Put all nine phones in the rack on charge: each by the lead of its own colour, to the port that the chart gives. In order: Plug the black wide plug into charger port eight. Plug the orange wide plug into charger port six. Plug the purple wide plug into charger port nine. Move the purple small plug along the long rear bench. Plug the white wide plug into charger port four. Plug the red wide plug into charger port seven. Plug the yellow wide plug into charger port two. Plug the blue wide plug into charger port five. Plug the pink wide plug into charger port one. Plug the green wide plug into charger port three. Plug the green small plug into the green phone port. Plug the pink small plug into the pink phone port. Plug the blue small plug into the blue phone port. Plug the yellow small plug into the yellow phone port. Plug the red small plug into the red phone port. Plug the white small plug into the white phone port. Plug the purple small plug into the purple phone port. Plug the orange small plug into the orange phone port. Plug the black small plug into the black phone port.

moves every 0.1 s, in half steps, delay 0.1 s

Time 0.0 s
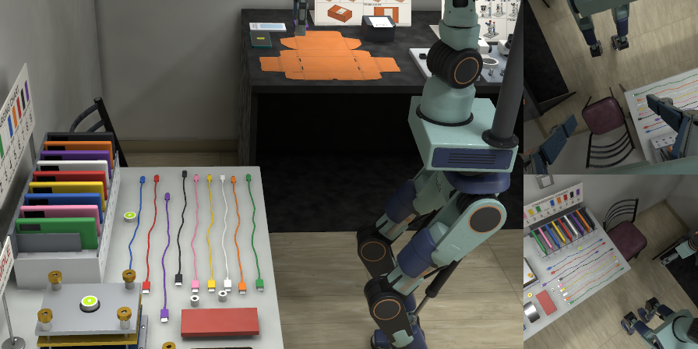C532 R530667694499600500501500400138e618594680

hold
B500501500
B501503500
B502507501
B503510501
B504514501
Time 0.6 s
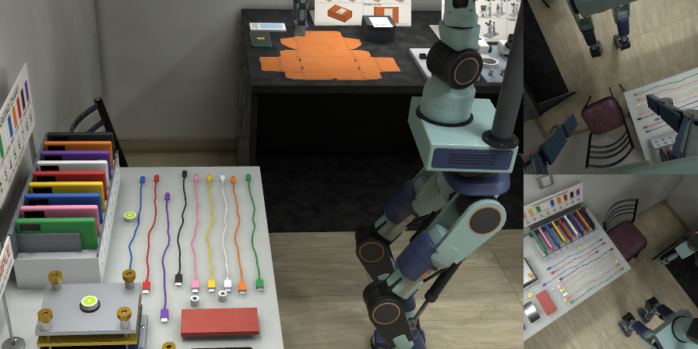C532 R530667693499600500501500400138e617594679

B505517502
B506520502
B507522502
B508525502
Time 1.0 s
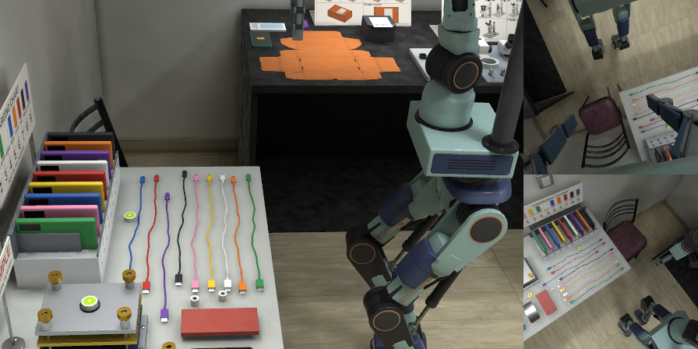C532 R528667685499600500501500400138e615594672

B508528503
B508530503
B509532503
B510534504
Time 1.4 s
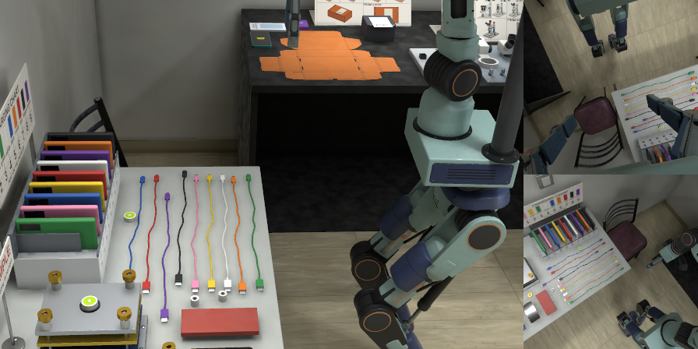C532 R524667670499600500502500400138e611594656

B511536504
B511537504
B511538503
B511539504
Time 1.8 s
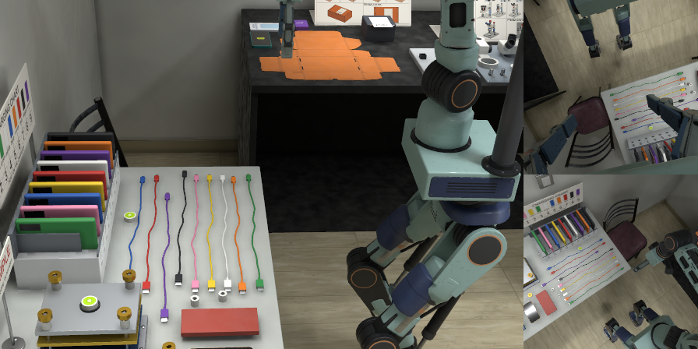C532 R520667653499600500503500400138e607594640

B511539504
B512539504
B512539504
B511539504
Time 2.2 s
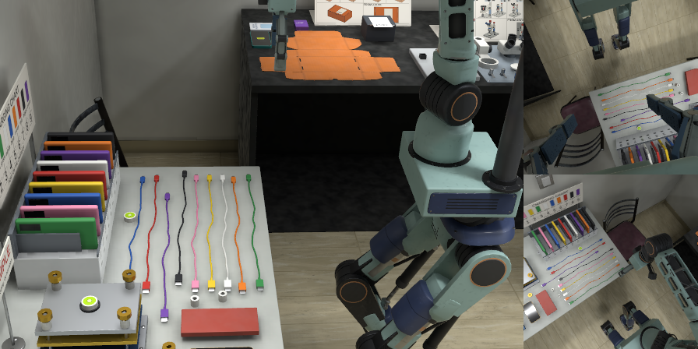C532 R516667637499600500504500400138e604594626

B511538504
B511537503
B511535503
B510534503
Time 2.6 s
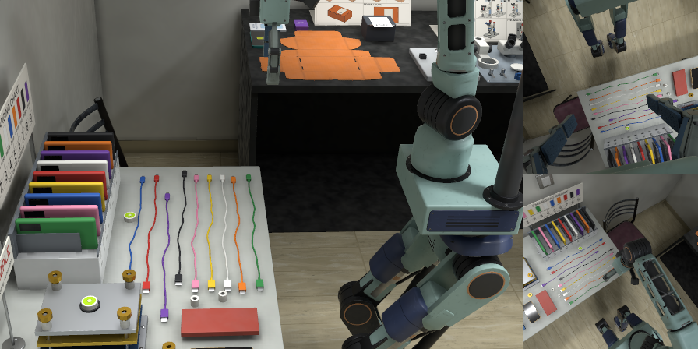C532 R512667619499600500506500400138e600594609

B509532504
B509530503
B508528503
B507526502
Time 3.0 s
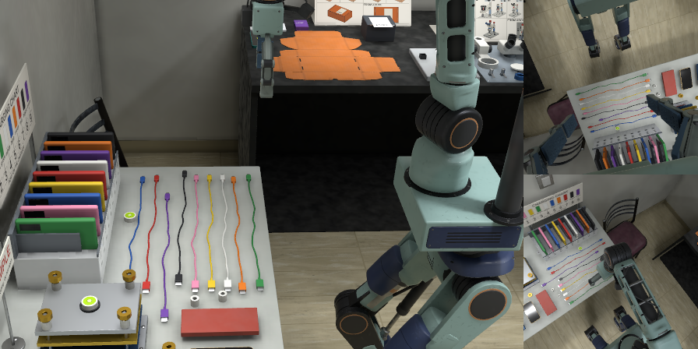C532 R508667602499600500507500400138e596594592

B507523502
B506519502
B505516502
B504513501
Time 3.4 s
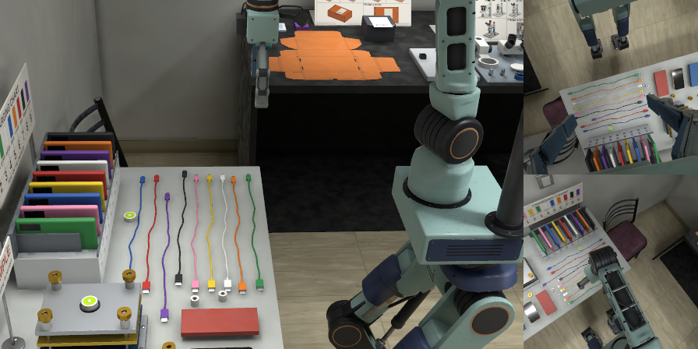C532 R506667593499600500507500400138e594594584

B503510501
B502507501
hold
hold
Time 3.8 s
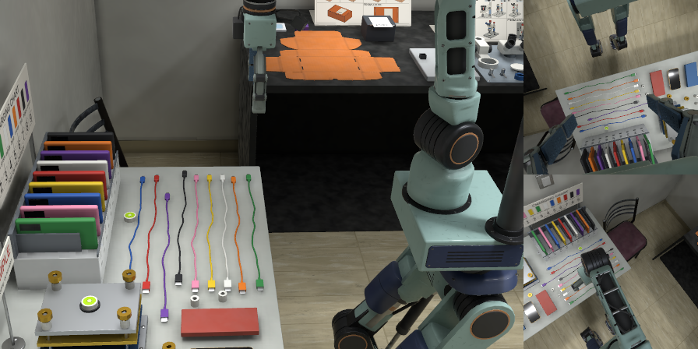C532 R505667587499600500508500400138e593594579

hold
hold
hold
R500498500
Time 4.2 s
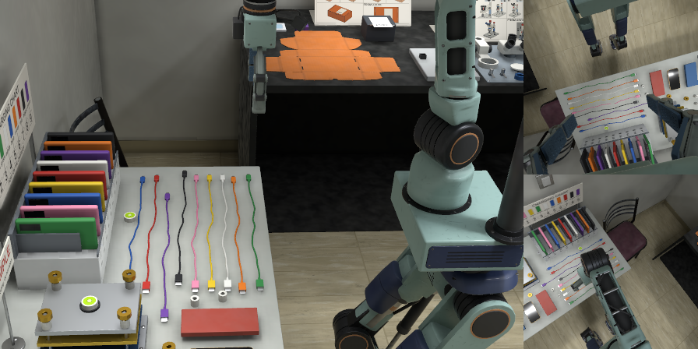C532 R505667587499600500508500400138e593594580

R500488500e500488500
R500472500e500472500
R500458500e500460500
R500450500e500458500
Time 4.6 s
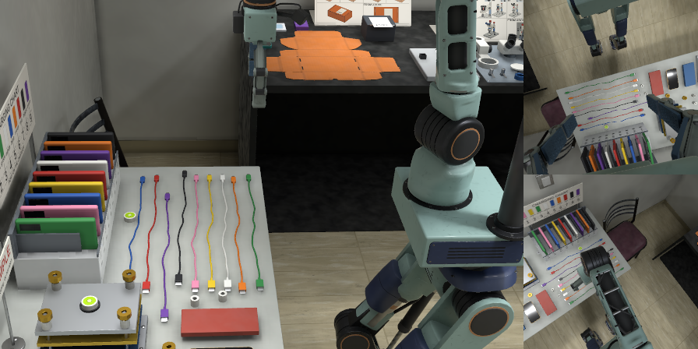C532 R505663587499600500508500400138e593591580

R500452500e500458500
R500456500e500458500
R500460500e500458500
R500470500e500460500
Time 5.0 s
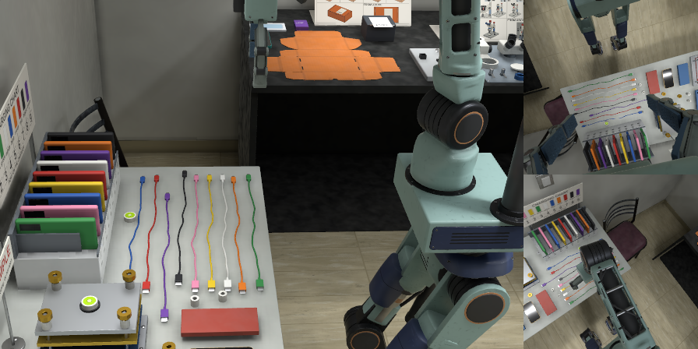C532 R505652587499600500508500400138e593582580

Re500474500
hold
hold
hold
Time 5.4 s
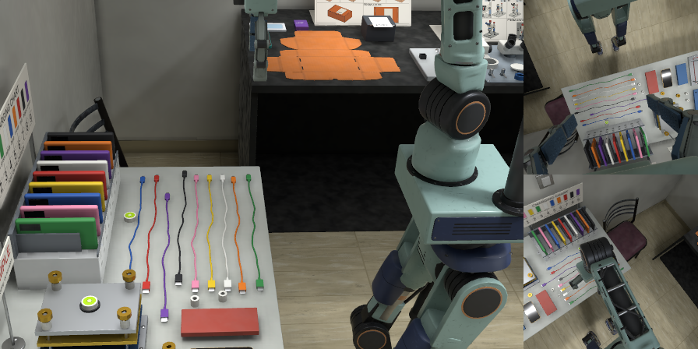C532 R505650587499600500508500400138e593576580

hold
E498500
E483503
E456508
E421514
